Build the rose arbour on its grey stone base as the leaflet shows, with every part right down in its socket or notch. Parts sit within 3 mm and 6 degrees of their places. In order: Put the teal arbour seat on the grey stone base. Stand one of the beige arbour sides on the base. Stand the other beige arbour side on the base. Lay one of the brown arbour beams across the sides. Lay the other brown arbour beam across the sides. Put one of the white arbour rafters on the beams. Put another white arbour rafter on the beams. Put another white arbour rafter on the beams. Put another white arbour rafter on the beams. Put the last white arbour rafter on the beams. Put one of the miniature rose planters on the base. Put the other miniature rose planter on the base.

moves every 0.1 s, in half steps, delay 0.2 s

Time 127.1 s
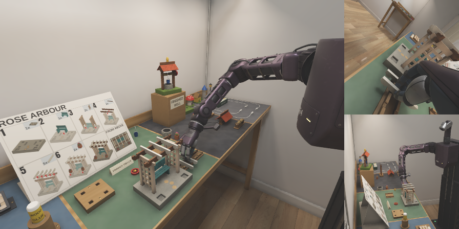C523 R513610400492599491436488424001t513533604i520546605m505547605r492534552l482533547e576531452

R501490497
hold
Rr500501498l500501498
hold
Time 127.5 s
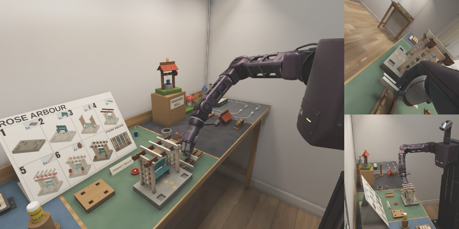C523 R513606400492599491436488424001t513533604i520546605m505547605r492533549l482533545e577529452

Rl501499501
Rl501499501
hold
Rl501499501
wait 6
R499480498
R499460498e504470505
R497430497
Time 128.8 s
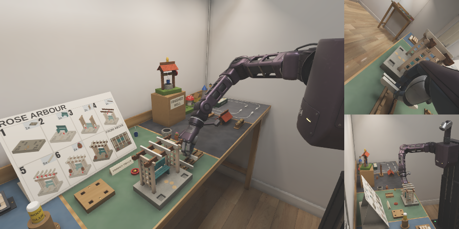C523 R513606400492599491436488424001t513533604i520546605m505547605r492534548l483532545e577529452

R494410494502500499500
R487396488
R478394480504500499500e497440499
R467396467e476438487
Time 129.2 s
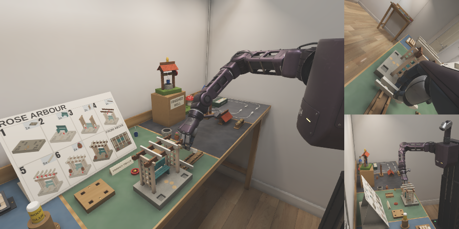C523 R512593400492599492436488424001t513533604i520546605m505547605r492534548l483532545e578519454

R456404454503500497500
R447422438503500497500
R436436427504500499500
R432456420504500499500
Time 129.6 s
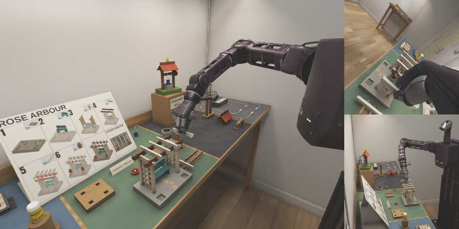C523 R506574394493600493436490424001t513533604i520546605m505547605r492534548l483532545e571508450

R426470416504500499500e413470433
R426486414504500499500e412478423
R425496412504500499500
R427504413504502501500
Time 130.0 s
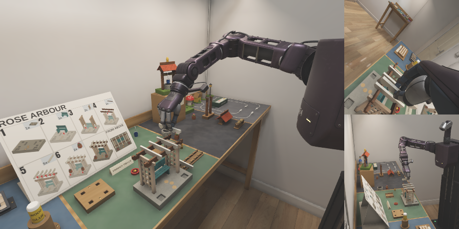C523 R493566379495600496436493424001t513533604i520546605m505547605r492534548l483532545e555502437

R431514418
R445528434503500501500
R460540452
R479540476
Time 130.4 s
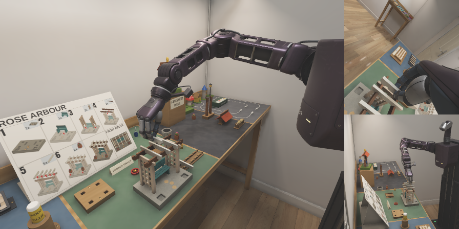C523 R479567364495600498435496424001t513533604i520546605m505547605r492534548l483532545e542505423

R492536490
R501522497
hold
hold
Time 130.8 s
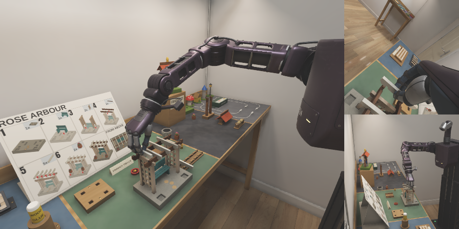C523 R475575359496600498436496424001t513533604i520546605m505547605r492534548l483532545e538510419

hold
hold
R501502497
R501504497502500499500e498492494
R501506497e497490492
